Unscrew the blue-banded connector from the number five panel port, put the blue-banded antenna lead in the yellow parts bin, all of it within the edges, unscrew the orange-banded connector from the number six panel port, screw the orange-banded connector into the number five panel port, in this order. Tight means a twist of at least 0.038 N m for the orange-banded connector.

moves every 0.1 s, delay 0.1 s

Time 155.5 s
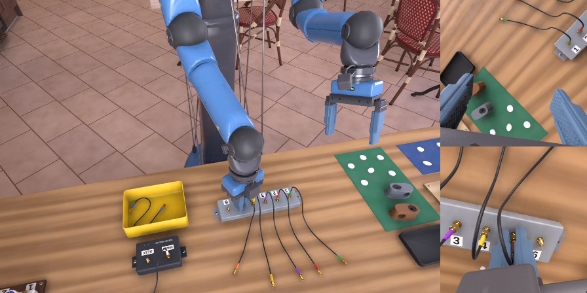C546 R514666356500600500410500457008e480576421 L577616370505591458434535567094e565583472

R500500500500548499500
R500500500500548500500
R500500500500548500500
R500500500500548500500
R500500500500548500500
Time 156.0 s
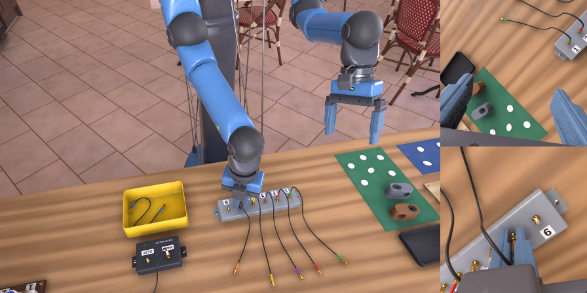C546 R514666356500600500408500539008e480576422 L577616370505591458434535567094e565583472

R500500500500548500500
R500500500500545500500
R500500500500540500500
R499500500500535499500
R499500500500530499500
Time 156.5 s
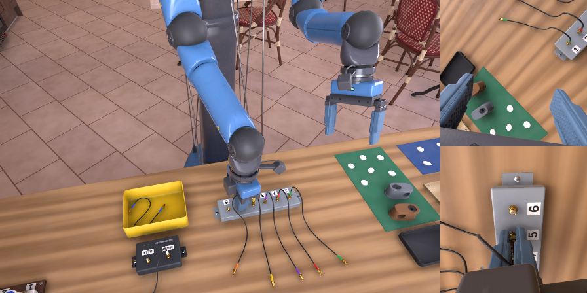C546 R514666356500600500470500595008e481576421 L577616370505591458435535567094e565583472

R500500500500528500500
R500500500500527501500
R500500500500521500500
hold
R500500500500502500500
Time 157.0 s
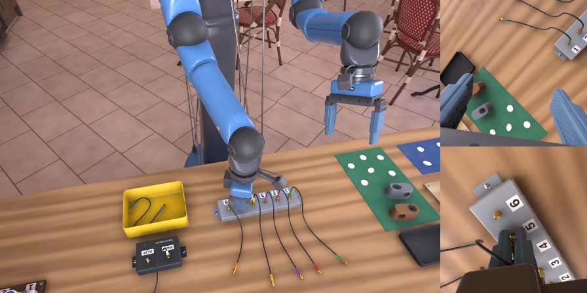C546 R514666356500600500521500598009e481576421 L577616370505591458435535567094e565583472

hold
hold
hold
hold
R500501500
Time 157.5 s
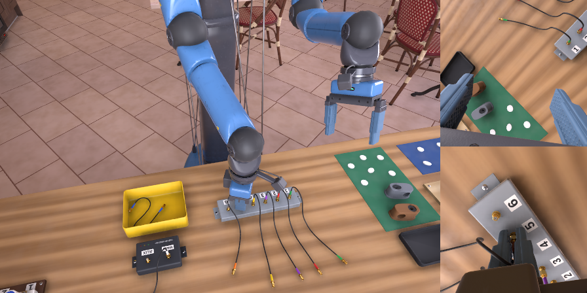C546 R514666356500600500523500597008e481576421 L577616370505591458435535567094e565583472

hold
hold
hold
R500501500500500500511
hold
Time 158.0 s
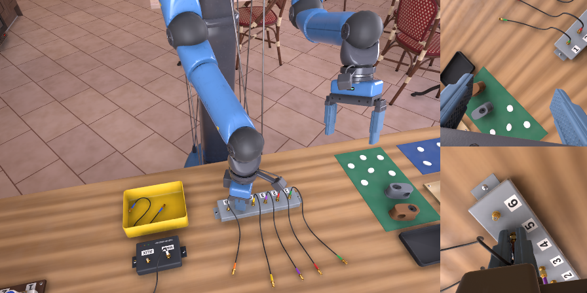C546 R514666356500600500523500597008e481576421 L577616370505590458435535567094e565583472

hold
hold
hold
R500499500500497500500
R500497501500492500500
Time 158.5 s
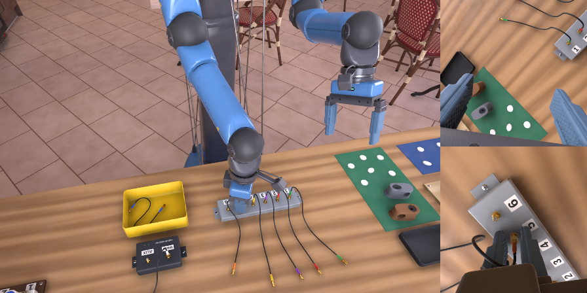C546 R514666356500600500523500597019e481576421 L577616370505591458434535567094e565583472

R500495501500484500500
R500494500500475500500
R500492500500467500500
R499492500500462500500
R500491500500459500500
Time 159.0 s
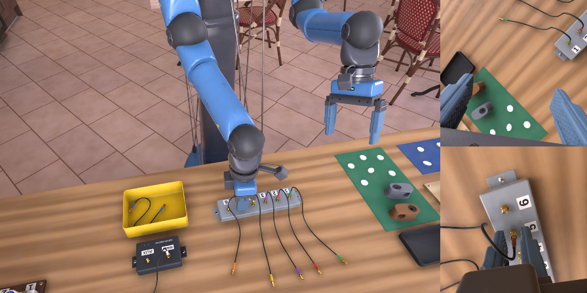C546 R514664356500600500484500599019e480576422 L577616370505591458434535567094e565583472

R500491500500458500500
R500491500500457500500
R500491500500457500500
R500491500500458500500
R500490501500459500500
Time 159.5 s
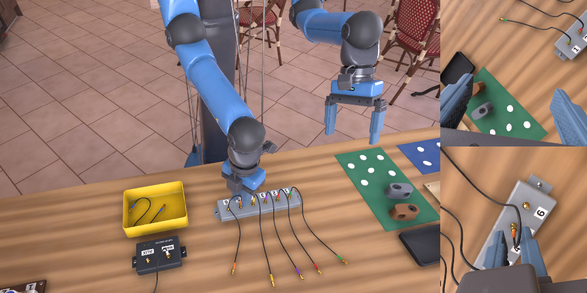C546 R514659356500600500417500556019e479577424 L577616370505591458434535567094e565583472

R500482500500466500500
R500472500500474500500
R498467504497482499500
R496467509492488497500
R493471515485493493500
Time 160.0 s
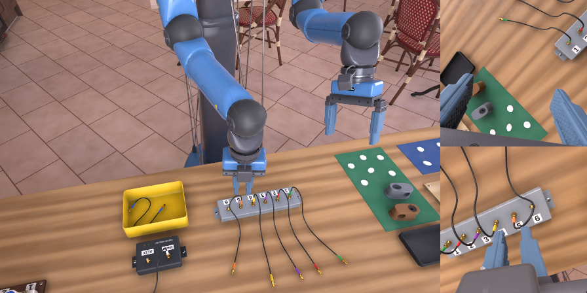C546 R514647356501600498400501501019e477580429 L577617370505591458434535567094e565583472

R489475521479498490500
R487476525476500488500
R488477524476500488500
R490480521480501490500
R493486514486501493500
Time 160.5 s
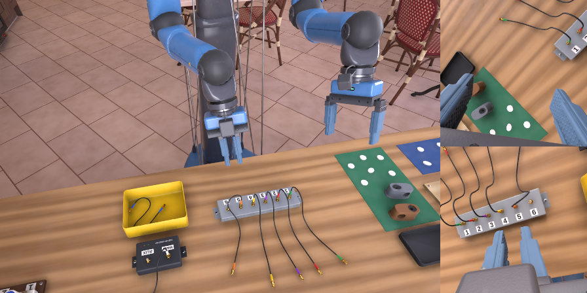C546 R508632367520590461402517491019e460586461 L577616370505591458435535567094e565583472

R497493507492500495500
R499498502496500498500
hold
hold
hold
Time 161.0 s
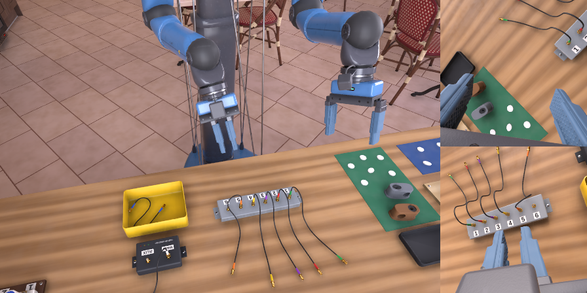C546 R506628371526582449403523488019e454585472 L577616370505591458434535567094e565583472

hold
hold
hold
hold
hold
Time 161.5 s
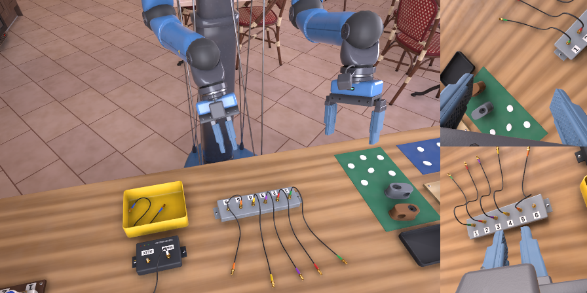C546 R506628371526582449403523488019e454585472 L577616370505591458435535567094e565583472

hold
hold
hold
hold
hold
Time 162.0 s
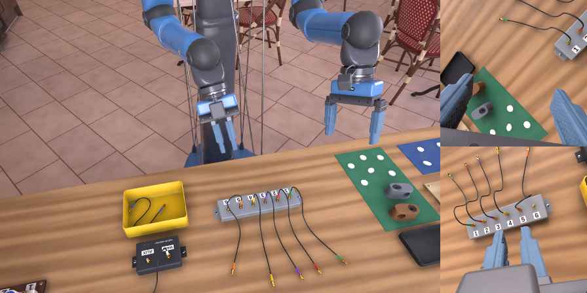C546 R506628371526582449403523488019e454585472 L577616370505591458435535567094e565583472

hold
hold
hold
hold
hold
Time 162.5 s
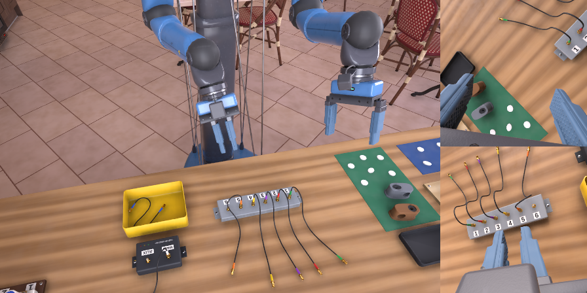C546 R506628371526582449403523488019e454585472 L577616370505591458434535567094e565583472

hold
hold
hold
hold
hold
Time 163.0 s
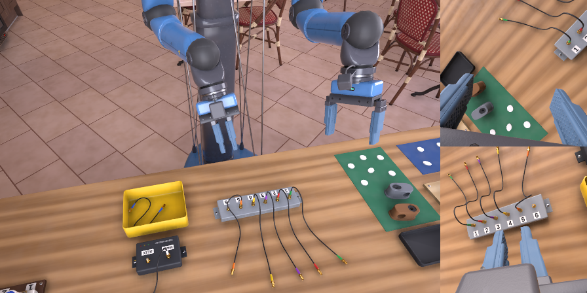C546 R506628371526582449403523488019e454585472 L577616370505591458434535567094e565583472

done
